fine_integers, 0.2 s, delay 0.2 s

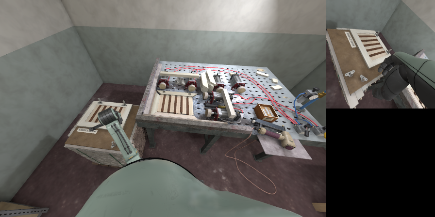R 556 189 978, -14 -2 -99, 98 14 -14, 55, tips 19 19 148, 30 93 150, 8 93 150, -13 49 80. Base. Head -15 50. Camera 103 -21 1650, 62 -17 -77, -26 -97 0
55600,18868,97828,-19969,-22990,1589,5451,1944,1930,14841,3034,9278,14991,788,9303,14970,-1332,4859,7967,0,0,0,-2621,8737

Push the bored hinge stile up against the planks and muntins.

55638,18994,97766,-19976,-22998,1616,5455,1951,1918,14840,3032,9248,14987,790,9317,14972,-1331,4856,7900,-4173,198,-963,-2626,8737
